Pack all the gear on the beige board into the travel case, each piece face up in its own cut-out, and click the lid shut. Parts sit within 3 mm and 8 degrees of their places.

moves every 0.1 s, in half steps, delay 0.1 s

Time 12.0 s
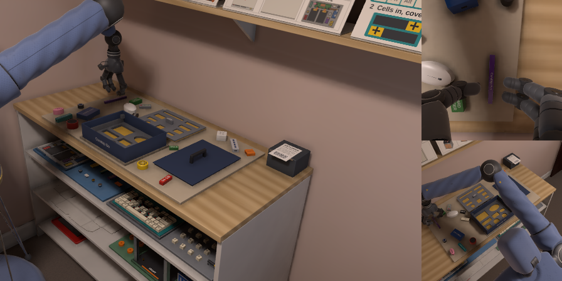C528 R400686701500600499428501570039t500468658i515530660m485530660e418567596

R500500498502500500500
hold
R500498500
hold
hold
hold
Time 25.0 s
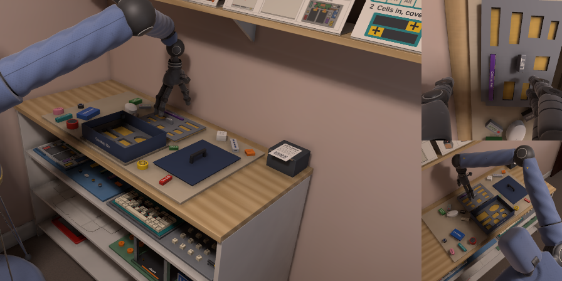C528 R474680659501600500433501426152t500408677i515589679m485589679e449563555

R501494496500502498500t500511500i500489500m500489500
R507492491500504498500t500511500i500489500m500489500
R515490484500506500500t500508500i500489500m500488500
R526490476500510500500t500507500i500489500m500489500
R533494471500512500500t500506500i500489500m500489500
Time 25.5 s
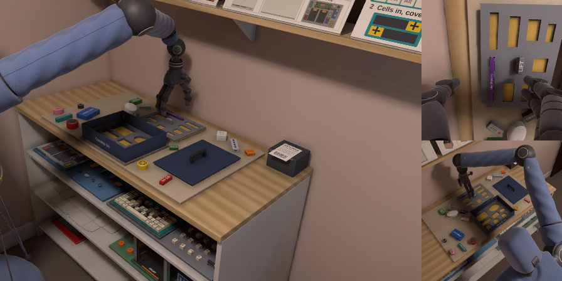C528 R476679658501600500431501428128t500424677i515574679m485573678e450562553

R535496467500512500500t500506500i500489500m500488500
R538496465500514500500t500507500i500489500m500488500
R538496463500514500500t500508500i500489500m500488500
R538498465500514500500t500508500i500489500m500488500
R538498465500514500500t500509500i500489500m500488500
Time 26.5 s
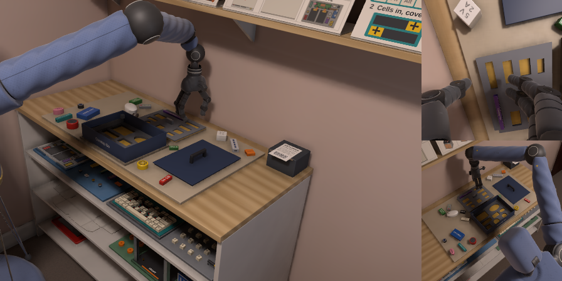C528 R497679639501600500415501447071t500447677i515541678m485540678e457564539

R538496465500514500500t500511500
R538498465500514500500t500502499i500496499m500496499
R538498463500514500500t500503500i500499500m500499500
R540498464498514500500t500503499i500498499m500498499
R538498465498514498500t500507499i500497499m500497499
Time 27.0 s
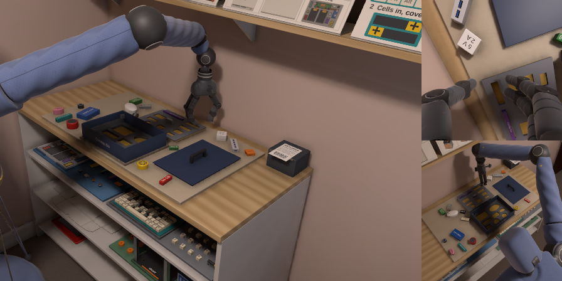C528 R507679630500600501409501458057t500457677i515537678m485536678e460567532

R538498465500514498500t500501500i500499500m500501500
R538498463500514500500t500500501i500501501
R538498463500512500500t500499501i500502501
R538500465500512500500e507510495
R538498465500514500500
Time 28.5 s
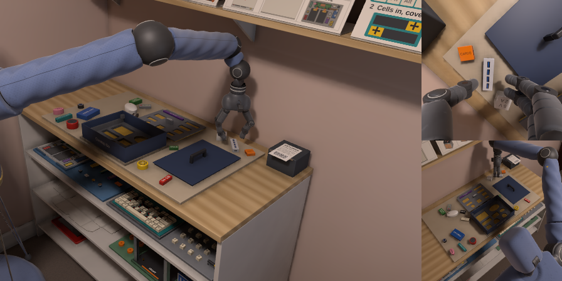C528 R538681603500600501400500493054t500461677i515537678m485537678e466574520

R503504496500502498500
hold
hold
R496496499
hold
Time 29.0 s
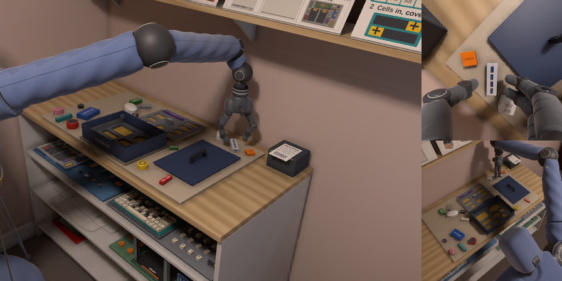C528 R540683601501600501400501495054t500461677i515537678m485537678e466575519

hold
R498500500t500505500i500495500m500496501
R496504499500498502500t500506500
R496510499498496502500t500506500i500494500m500495500
R498516502498494500500t500506500i500494500m500494500
R498518502500496500500t500506500i500494500m500494500
R496516499t500506500i500494500m500494500
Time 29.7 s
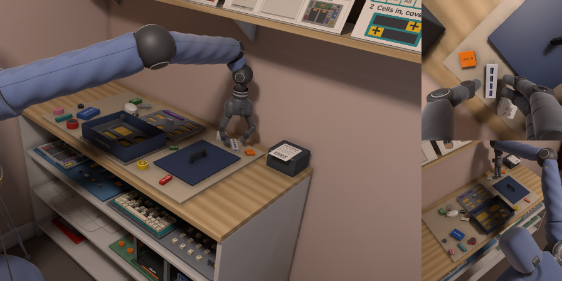C528 R540685601500600500400500492041t500468677i515531678m485532678e467576521

R496512499t500506500i500494500m500494500
R498508500t500506500i500494500m500494500
Rt500506500i500494500m500494500
Rt500506500i500494500m500494500
Rt500500499i500499500m500494500
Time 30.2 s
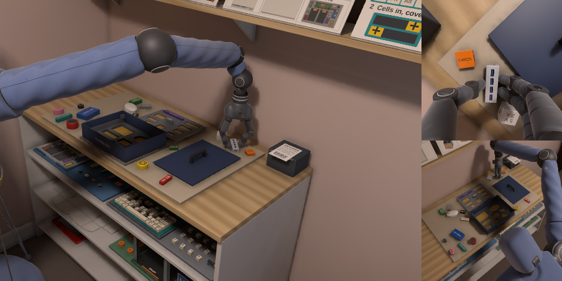C528 R540689601500600500400500492024t500476677i515522678m485523678e467578520

Rt500505498i500496499m500497499
Rt500511496i500492497m500493497
Rt500517494i500488496m500490496
Rt500517493i500487495m500488495
Rt500517493
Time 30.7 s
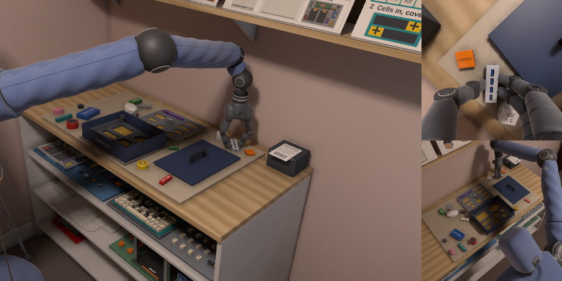C528 R540689601500600500400500492021t500478677i515521678m485521678e467578520

Rm500487495
Rt500516494i500487495
hold
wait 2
R496482499e496494514
R496470499
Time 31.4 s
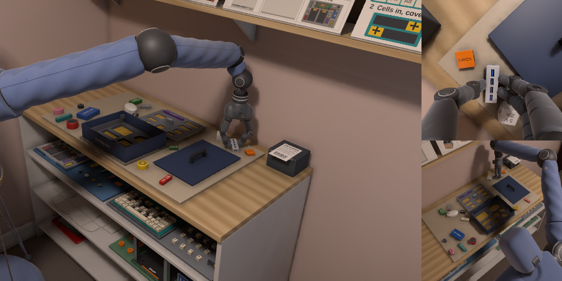C528 R540689601500600500400500492020t500478676i515521678m485521678e467578520

R494454501
R486450500500498500500
R465456503500494500500
R441470503498490500500
R413474503498486500500
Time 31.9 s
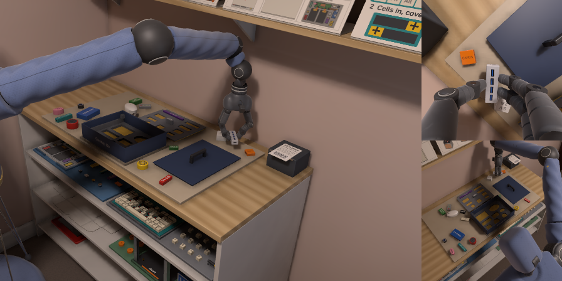C528 R537680601500600500401500490020t500478676i515521678m485521678e465572518

R391478501500482500500
R376478503500478502500e492470448
R370480502500478502500e492472460
R368478506500478502500e491476468
R370480504500478502500e492480472
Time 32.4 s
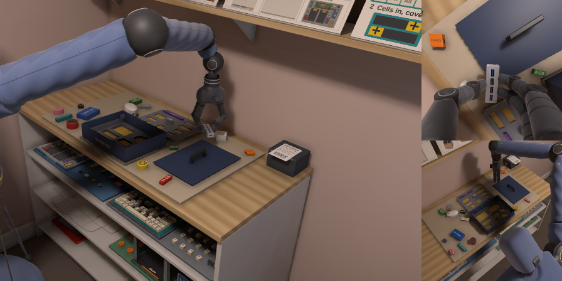C528 R510675602501600500404501474020t500478676i515521678m485521678e463562505

R370480504499476504500e491480480
R370480504499476504500
R370484504500478502500
R368488506500478502500
R368492506499478504500e493486505
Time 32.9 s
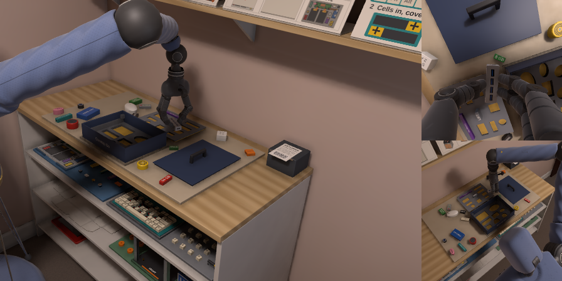C528 R476670603501600500411501455020t500478676i515521678m485521678e460556498

R370498506499478504500e492486513
R370504506500478502500e493490519
R370514504500478502500e496498526
R370524504499476504500e499504534
R374532505499478504500e501508545
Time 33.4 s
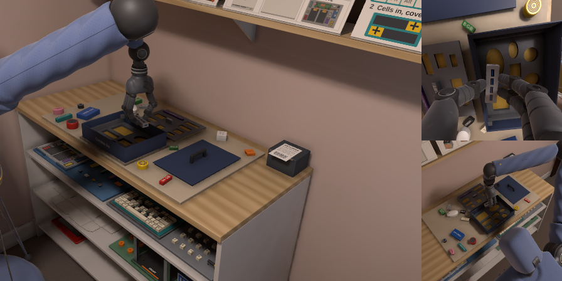C528 R442671604501600500422501438020t500478676i515521678m485521678e457552502

R388536505500482502500
R410538504500484502500
R441536503
R467528501500496502500
R486516500500498502500
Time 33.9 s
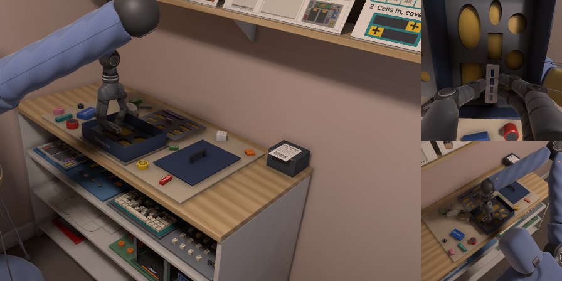C528 R417681605501600499432500427020t500478676i515521678m485521678e457554514

hold
hold
hold
hold
hold
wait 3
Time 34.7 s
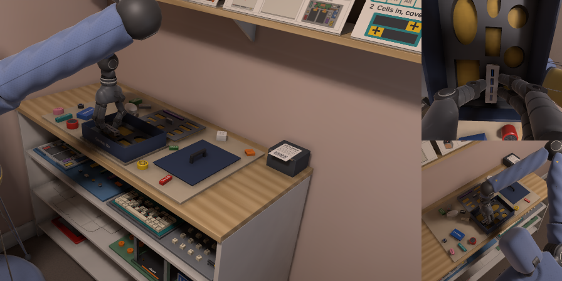C528 R416683605500600499433499426020t500478676i515521678m485521678e458555515

hold
R498500500
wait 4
R496498501500498500500
R496502501
R496504501
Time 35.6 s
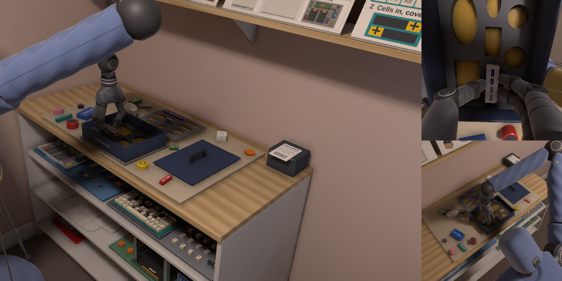C528 R416683605500600499433499426020t500478676i515521678m485521678e458555515

R496506499
R496504499
R496504499
hold
R498502500
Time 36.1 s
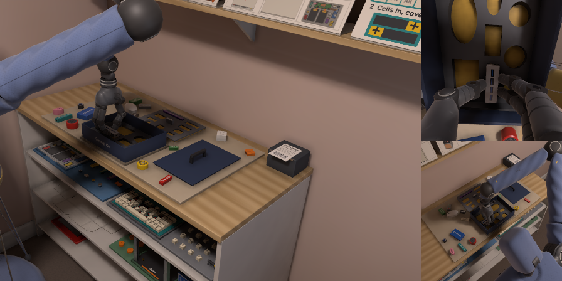C528 R416685605500600499433499425020t500478676i515521678m485521678e459557516

hold
hold
hold
Rt500508498i500493498m500493498
Rt500499500i500499500m500499500
Rt500499500i500502500m500502500
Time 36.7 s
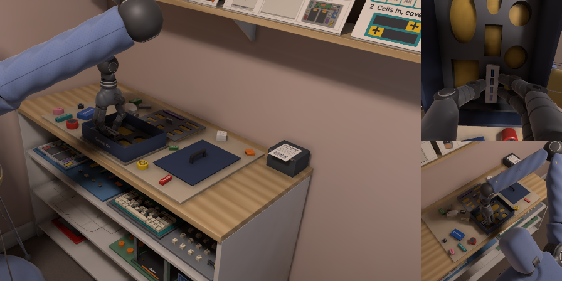C528 R416686605500600499433499425021t500478677i515521678m485521678e459557516

Rt500498500i500503500m500503500
Rt500498500i500504500m500504500
hold
Rt500498500
hold
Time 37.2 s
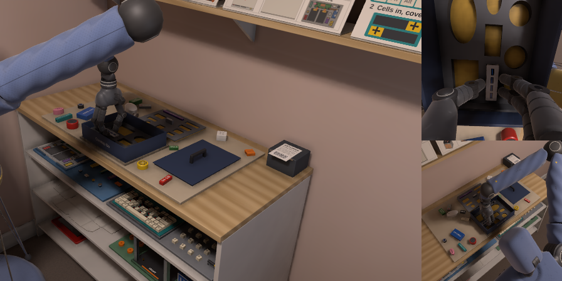C528 R416686605500600499433499425028t500474677i515525679m485525678e459557516

hold
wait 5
R496484501t500492500i500507500m500507500e495490493
R495470503500498500500t500489500i500511500m500510500e491482491
R487452508500494500500e485472492
R473442516500486500500
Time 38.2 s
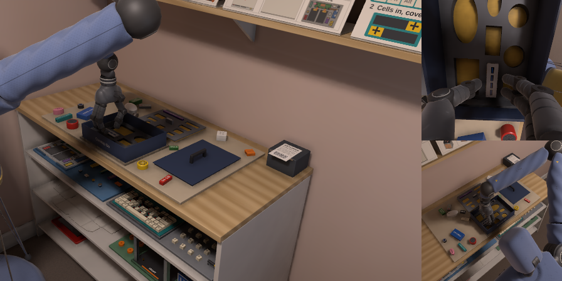C528 R415682606500600499434499425045t500465677i515533679m485533679e458555515

R450442533500474498500
R430452550500462498500
R411474563500450500500e463472583
R400492570500442502500e456478599
R396504573500440500500
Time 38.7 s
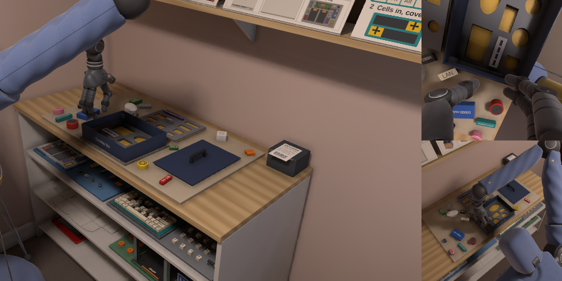C528 R399671617500600499462500408051t500463677i515537679m485536679e449545526

R394510573502440500500
R394514573502440500500e449500607
R394516573502442502500e443500605
R394518573502442502500e435502603
R396518571502442502500
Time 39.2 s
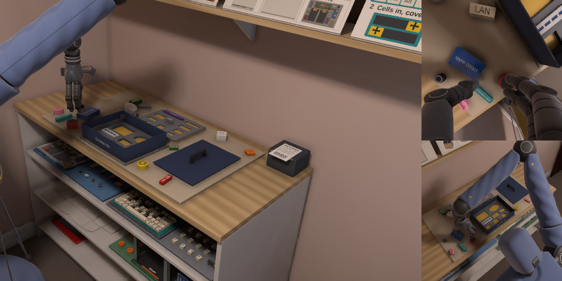C528 R372675637501600499515499401051t500462677i515537679m485536679e434542556

R402516568502444500500
R409516563502448500500
R430518548502462502500
R450518533502474502500
R475512516502486500500
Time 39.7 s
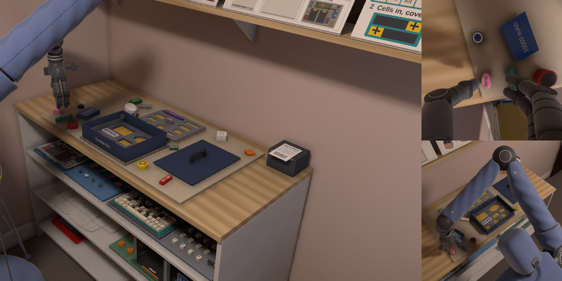C528 R350680653500600499556499417051t500462677i515537679m485536679e417544580

R491504505
R498500500
hold
hold
R498502500t500506499i500494499m500494499
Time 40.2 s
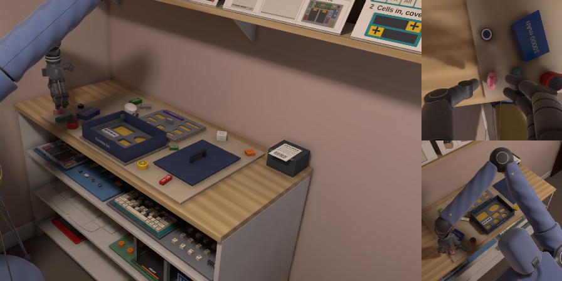C528 R348681654501600500559500420051t500462677i515537679m485536679e415545583

R496508499500498502500
R494514499t500506500i500494500m500494500
R496518497t500505500i500495500m500495500e503510507
R496522497t500505500i500495500m500496500
R496520497502500500500t500505500i500495500m500495500
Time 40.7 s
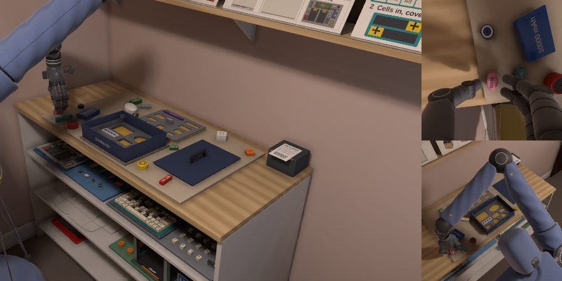C528 R348685654500600500560500420037t500470677i515530678m485529678e415546584

R496516499t500505500i500495500m500495500
R498510500t500505500i500495500m500495500
R498504500t500505500i500495500m500495500
R498500500t500505500i500495500m500495500
Rt500505500i500495500m500495500
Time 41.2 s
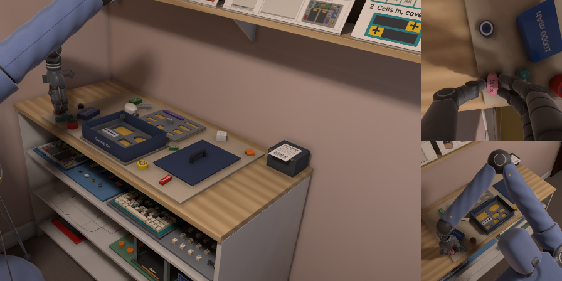C528 R348688654499600501560501420022t500477677i515522678m485522678e416549585

Rt500501500i500499500m500499500
Rt500506497i500496498m500496498
Rt500512495i500491497m500491497
Rt500516493i500488495m500488495
Ri500488496m500488496
R498496500
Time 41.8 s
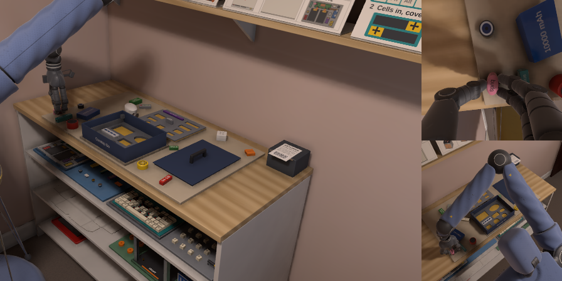C528 R348688654499600501560501420018t500480676i515521678m485520678e416549585

R498488500t500514495
R500476498
R509462493500504500500
R521452483500510500500
R544456466498518500500
